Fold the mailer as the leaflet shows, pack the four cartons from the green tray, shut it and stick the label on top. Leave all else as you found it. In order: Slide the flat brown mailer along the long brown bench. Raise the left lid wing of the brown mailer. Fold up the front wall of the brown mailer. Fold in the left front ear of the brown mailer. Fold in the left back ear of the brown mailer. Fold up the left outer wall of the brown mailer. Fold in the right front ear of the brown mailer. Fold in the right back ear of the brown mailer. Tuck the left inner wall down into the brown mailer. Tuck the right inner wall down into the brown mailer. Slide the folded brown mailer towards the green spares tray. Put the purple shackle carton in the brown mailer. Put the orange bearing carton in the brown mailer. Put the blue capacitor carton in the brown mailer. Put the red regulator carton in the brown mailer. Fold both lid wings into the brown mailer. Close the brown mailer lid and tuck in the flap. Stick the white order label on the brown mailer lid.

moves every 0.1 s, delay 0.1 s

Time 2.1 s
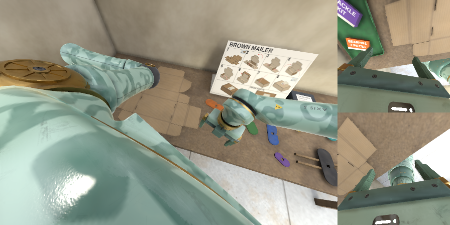C561 R549616288500600500574500433110e601532247 L411622350500600500575500434110e481578333 E542560

hold
E490499
E466495
E432490
E400485
E380483
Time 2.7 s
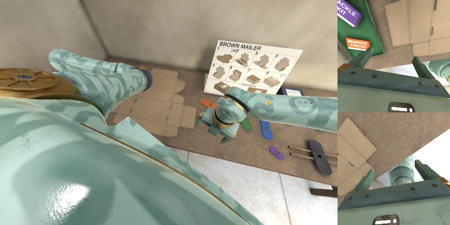C560 R545616291500600500578500438110e600532254 L403622343499600500579500439110e474578331 E538560

E379483
E396485
E429490
hold
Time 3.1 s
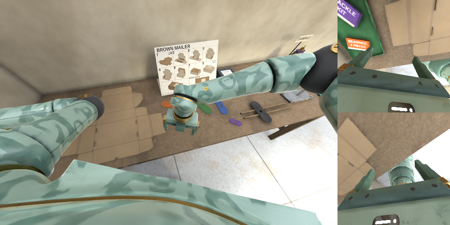C556 R513617304500600500598500480110e579533296 L363623285500600500598500482110e432579307 E511556

hold
hold
hold
hold
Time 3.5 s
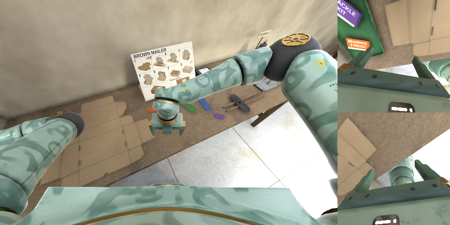C555 R500618304500600500600500499110e566534309 L356624258500600500600500501110e419580292 E500554

hold
R486497482489517506491 L498503516507491499471
R472494464478535511483 L496507533513482498460
R465490458472543512500 L495508541516478497460
R463485460469542510492 L494507541517477497460
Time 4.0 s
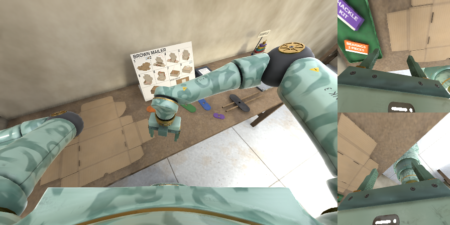C555 R496617300494599491598505483093e568540309 L355625263500600506600499509078e419580293 E500554

R462478463466541508500 L494507539517477497470
R460473468464540506492 L494508537517478497471
R460468474461538505500 L494510535516479497500
R459463479459536504493 L493514534515480498500
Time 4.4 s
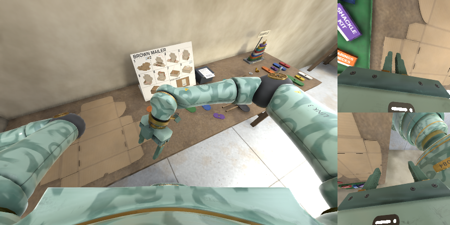C555 R481610284466585461571495429077e571557306 L353628279499596529591489539010e420581292 E500554

R461458485458533503500 L492527533511485499500
R461454491456531503493 L492537531508491499500
R463451500454529504500 L495527519504495500500
R465448507452526504493 L498511507
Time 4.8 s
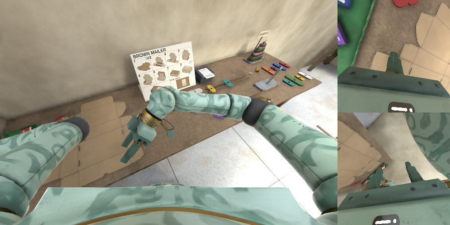C555 R464595276438554443531451419063e569573300 L350637293493589545579478557000e422584290 E500554

R470447516451524505500
R474448523451522506493
R478449532450520507500
R482450540449518509494
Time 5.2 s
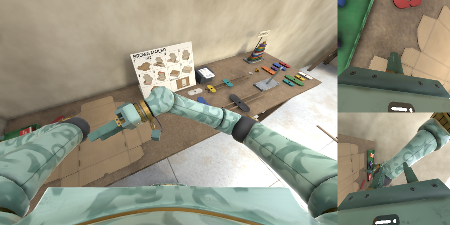C555 R449572282413507450511406468049e564586291 L349642297491588546577477559000e423584290 E500554

R488455547449516511500
R493460553449515512493
R499467559449514514500
R505475564449514516494
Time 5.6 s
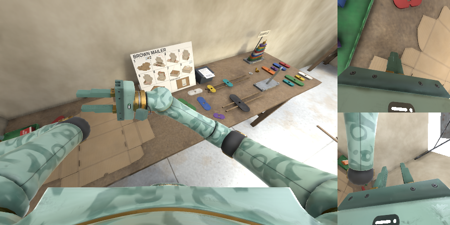C555 R443554300407468481524409534036e556596282 L349642297491588546578477559000e423584290 E500554

R511486568450514517500
R515496570450514518494
R519509569450515518500
R521522567450516517495
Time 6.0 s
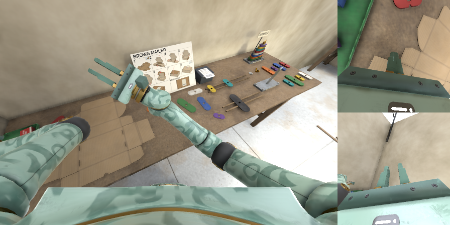C555 R447547328418451529551460576024e548601274 L349642297491588546578477559000e423584290 E500554

R522539562451517514500e489502493
R521554554451517510494e492500497
R517567540452515505500e493499497
R512575525453512500496e491499496
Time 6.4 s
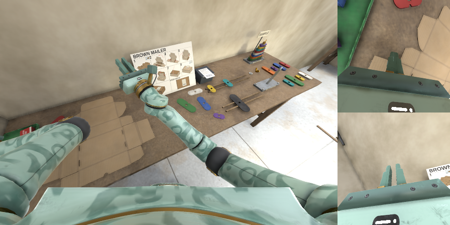C555 R456562353438473574570524567013e543602271 L349642297491588546578477559000e423584290 E500554

R507580508455508495500e490500495
R503581493456504492500e493499500
R501577478458501490500e497497503
R501574467459498488492e497496504
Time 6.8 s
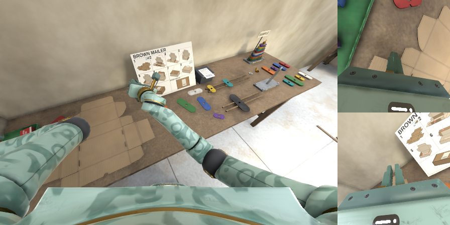C555 R459594358449528581579553531008e540602269 L349642297491588546578477559000e423584290 E500554

R500570463463496486500e497494507
R499568468469496486500e494494508
R493565489e492493507
R486560507496500499500e491491507
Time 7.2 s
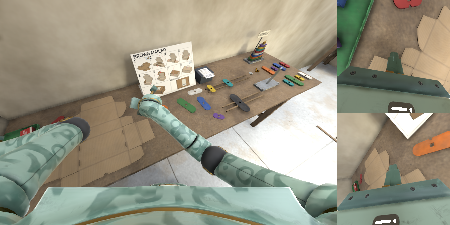C555 R460624345457573554588547507000e539600272 L349642297491588546578477559000e423584291 E500554

R489538511
hold
R500499500501499501500
hold
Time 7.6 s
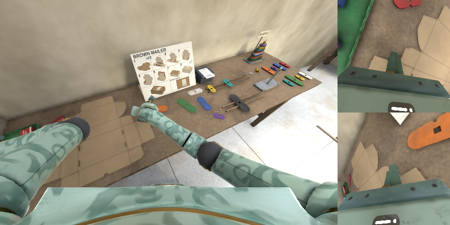C555 R456641347458575551588547505000e536597274 L349642297491588546578477559000e423584290 E500554

R500500500
hold
hold
hold
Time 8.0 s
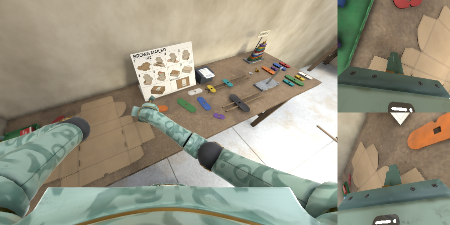C555 R456641347457575551588547505000e537597274 L349642297491588546578477559000e423584290 E500554

hold
R500499500
R499498500
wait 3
R503512497 L500510500
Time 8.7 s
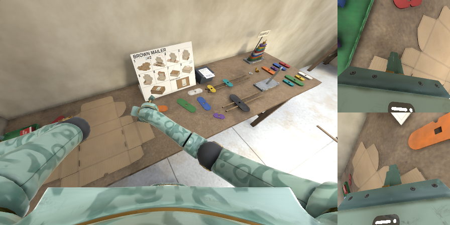C555 R456641347457574551588547505000e536597274 L349642297491588546578477559000e423584290 E500554

R505524495 L500520500
R505526496 L500522499
R502519499 L500516499
R501511500 L501509499
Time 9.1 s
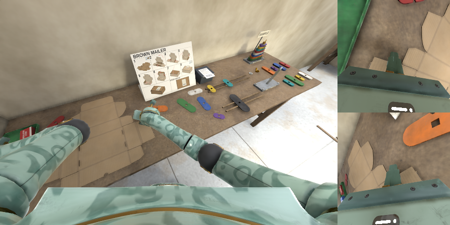C555 R457648346457574551588547505000e537598272 L349648297492588546578477559000e422586289 E500554

hold
hold
R510500486 L512502485
R523500471500501500500 L523502471
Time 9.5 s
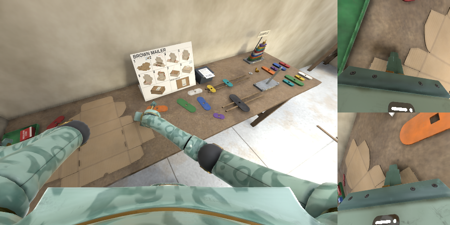C555 R457651346457574551588547506000e537598273 L348650297491588547578477559000e422586288 E500554

R533501463e539528469 L534502461
R538502462e542523469 L539502460
R539502462 L540502461
R540502461 L540502460
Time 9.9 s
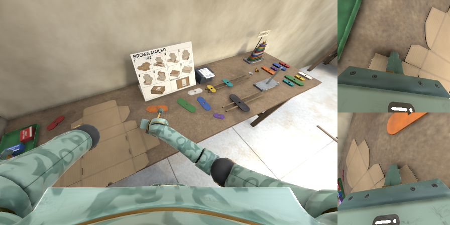C555 R467650335457574552588548505000e551608261 L358650286490588547578477559000e431591287 E500554

R540503461 L541502459499501498500
R538503463 L539502461
R529503471 L529502472
R519501482 L519500482
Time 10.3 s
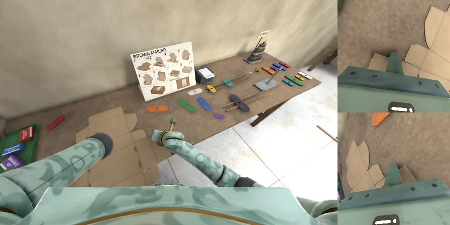C555 R484650317456574552588548505000e567613247 L375650268491587548578477558000e441597281 E500554

R508493496e507499499 L508492496
R500482506e498499509 L500481506e505501499
R497466507e493499510 L497466508
R499459503e491500506 L498459503
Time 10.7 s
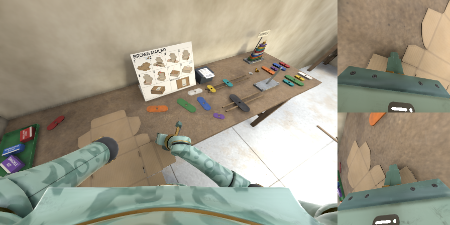C555 R489648313457574551588548505000e571613245 L380648265492588547578476558000e445598279 E500554

R500470500e494500503 L500470500500500500500
R500488500
hold
L500500500
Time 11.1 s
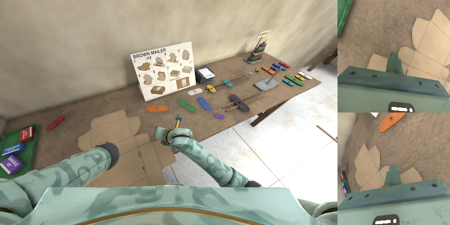C555 R488635315457574551588547505000e569613246 L379635266492588546578477558000e446601275 E500554

R500500499
hold
hold
hold
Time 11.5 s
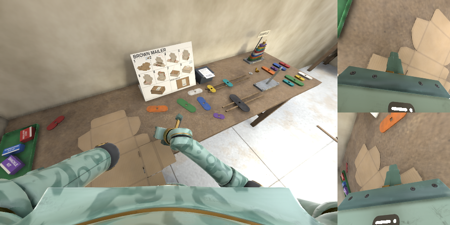C555 R488635315457574551588547505000e569613246 L379635266492588546578477558000e446601274 E500554

hold
R500501500
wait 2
R501499500
hold
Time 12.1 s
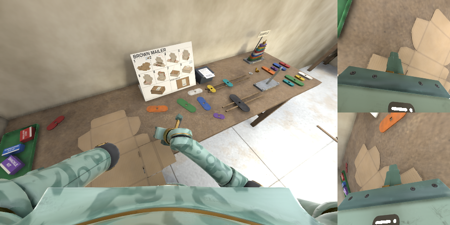C555 R488636315457574551588547505000e569613246 L379635266492588546578477558000e446601274 E500554

R503496500503497497528 L490491507499504504500
R508490502508492491500 L472475521496512511500
R512486503511489487540 L459463532494518516500e474492512
R512484503512487486500 L454459536493520518500e468476530
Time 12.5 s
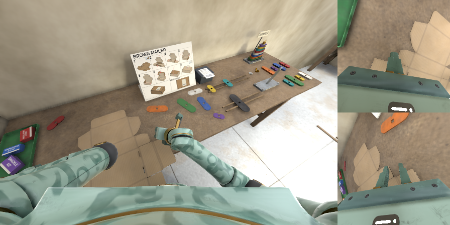C555 R489635315458574552589544509027e570613248 L377632268490588546581480555000e443601276 E500554

R513484503512487486528 L454459535493520519500e469468535
R513484503513487486500 L454458535493521520500e472474523
R513484503513487486528 L453458534490522521500
R512484502513487486500 L453460533486521522500
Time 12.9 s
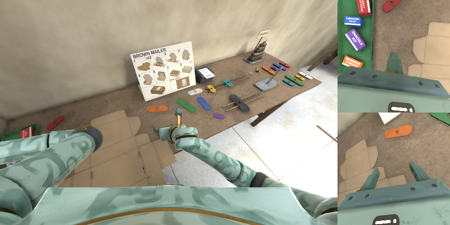C555 R495627316463572558592519535083e577610253 L355613284478589540596512526000e430591286 E500554

R510487502510490489500 L455466527478519525500
L458474519470517529500
L459477513466514534500
L457474513467512539500
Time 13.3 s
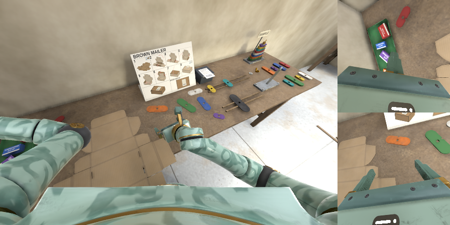C555 R499622318465569563587500549110e582608257 L337600296457588521588545490000e422589286 E500554

L459466519473512544500
L464456529479514547500e488525464
L475448542485517547500e485520464
R500499500500500499500 L487444552490520546500e482514467
